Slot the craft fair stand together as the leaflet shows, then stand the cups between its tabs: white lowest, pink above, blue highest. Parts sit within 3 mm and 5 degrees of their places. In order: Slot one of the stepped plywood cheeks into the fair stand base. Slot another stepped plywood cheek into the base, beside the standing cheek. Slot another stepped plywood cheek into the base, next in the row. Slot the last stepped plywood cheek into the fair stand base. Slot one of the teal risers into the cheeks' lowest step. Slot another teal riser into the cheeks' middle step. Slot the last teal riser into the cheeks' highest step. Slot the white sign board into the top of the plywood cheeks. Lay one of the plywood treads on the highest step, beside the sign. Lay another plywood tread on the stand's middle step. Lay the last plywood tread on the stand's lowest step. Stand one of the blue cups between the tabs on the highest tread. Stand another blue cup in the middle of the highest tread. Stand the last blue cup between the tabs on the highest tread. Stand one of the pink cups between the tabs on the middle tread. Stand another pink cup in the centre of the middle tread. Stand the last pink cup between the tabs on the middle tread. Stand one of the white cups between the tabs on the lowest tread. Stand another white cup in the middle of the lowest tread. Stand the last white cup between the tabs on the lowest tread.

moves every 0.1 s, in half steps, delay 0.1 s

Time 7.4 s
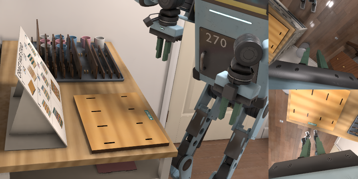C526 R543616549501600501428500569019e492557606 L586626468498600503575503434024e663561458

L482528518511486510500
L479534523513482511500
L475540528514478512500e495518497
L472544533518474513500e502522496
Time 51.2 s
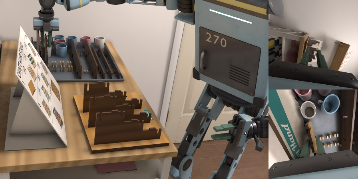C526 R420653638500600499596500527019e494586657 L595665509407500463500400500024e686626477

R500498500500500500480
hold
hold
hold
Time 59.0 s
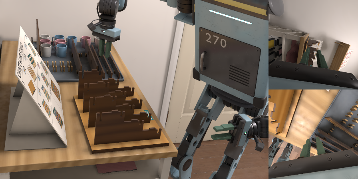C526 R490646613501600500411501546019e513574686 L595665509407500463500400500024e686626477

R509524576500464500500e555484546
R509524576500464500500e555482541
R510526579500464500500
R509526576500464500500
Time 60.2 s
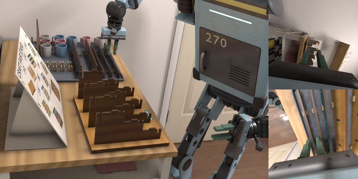C526 R496662657500600499403500474019e540563702 L595665509407500463500400500024e686626477

hold
R500500500
hold
R500504500
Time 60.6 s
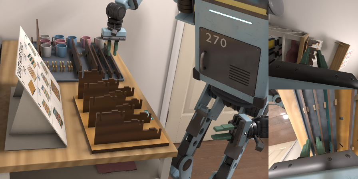C526 R496663658501600499404501473019e540563702 L595665509407500463500400500024e686626477

R502514501
R504526502502502501500
R504532502
R502530501
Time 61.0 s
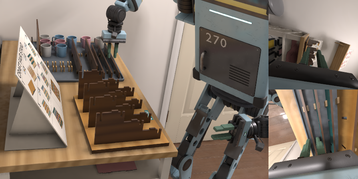C526 R497668658501600500403501474019e537564701 L595665509407500463500400500024e686626477

R500518500
R500506500
hold
hold
R500500500500500500480
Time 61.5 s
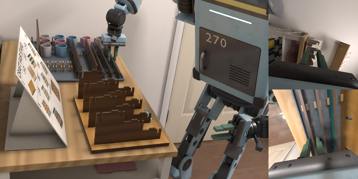C526 R497670658501600500403501474019e536565701 L595665509407500463500400500024e686626477

hold
hold
hold
hold
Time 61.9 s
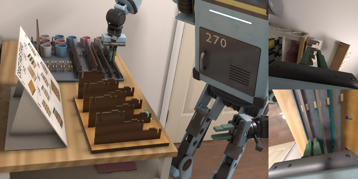C526 R497670658501600500403501474005e536565701 L595665509407500463500400500024e686626477

hold
R500474500e517496506
R501446498e532488512
R502420492e541480512
R502408479e534478508
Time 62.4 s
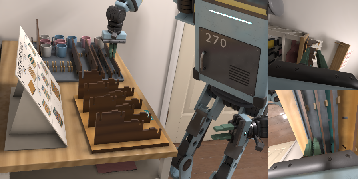C526 R497662658500600500403500474005e542562703 L595664509407500463500400500024e686626477

R504428446e501492498
R508462412e462512487
R509488393499498497500e431526477
R509498388e418532468
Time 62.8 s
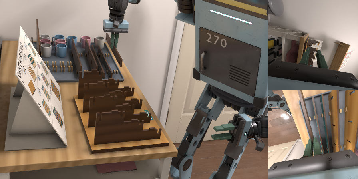C526 R498650644501600500403501474005e536564700 L595665509407500463500400500024e686627477

R512502387e411540455
R514504386500498500500
R514502386
R517502390497498501500
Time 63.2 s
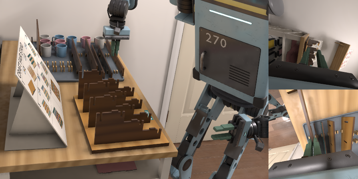C526 R501650620501600501404502472005e516573689 L595665509407500463500400500024e686627477

R521504390
R527504393
R533502394500498500500
R538502396
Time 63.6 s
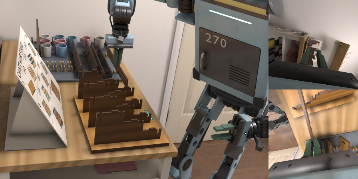C526 R506651597501600500404501472005e500583669 L595665509407500463500400500024e686626477

R545502397e448536389
R548502399498498499500
R552502401
R555502404
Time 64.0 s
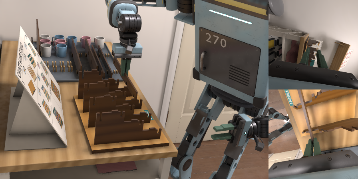C526 R515651575501600500405501470005e490591644 L595665509407500463500400500024e686626477

R555502404
R555502404500498500500e498520378
R556502405e506514380
R551504411498498499500
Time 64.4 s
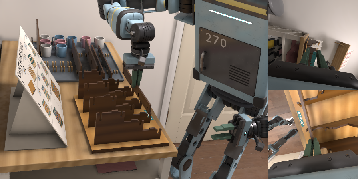C526 R527652554501600501405501469005e490596617 L595664509407500463500400500024e686626477

R537514436
R521524463
R510518485
hold
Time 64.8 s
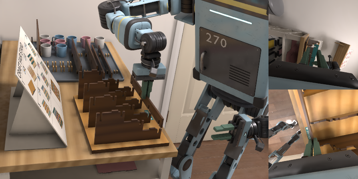C526 R534655542501600500405501469005e492599606 L595665509407500463500400500024e686626477

R500500500
hold
hold
R496504503502500501500
R496508504
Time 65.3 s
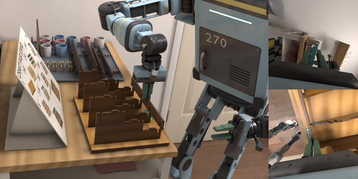C526 R534655542501600500405501469005e492599607 L595665509407500463500400500024e686626477

R495510506502500501500
R497510505
R499510502
R500510500
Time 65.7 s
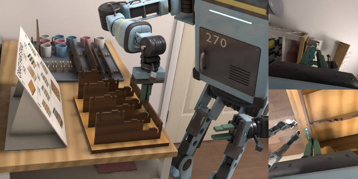C526 R533658543501600501405501469005e492600607 L595665509407500463500400500024e686626477

R500512500
R500512500
R500512500
R500510500
